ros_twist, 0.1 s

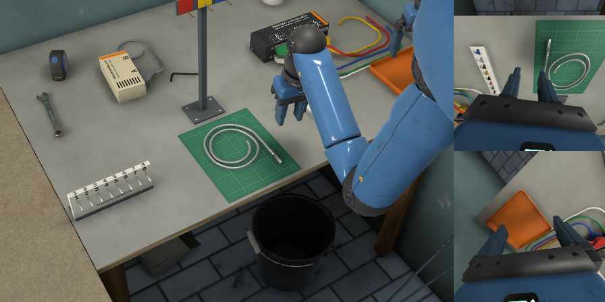R 638 4 136, 0 0 -100, 0 100 0, 94. L 459 338 92, 10 4 -99, -30 95 1, 37. Base. Camera -493 563 1013, 68 -6 -73, -6 -100 2

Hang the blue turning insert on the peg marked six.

right_twist: {linear: {x: 0.000, y: 0.000, z: 0.000}, angular: {x: 0.00, y: 0.00, z: 0.00}}
right_gripper: {position: 0.094}
left_twist: {linear: {x: 0.074, y: -0.211, z: -0.039}, angular: {x: -0.19, y: 0.19, z: 0.36}}
left_gripper: {position: 0.026}
cmd_vel: {linear: {x: 0.000, y: 0.000}, angular: {z: 0.00}}
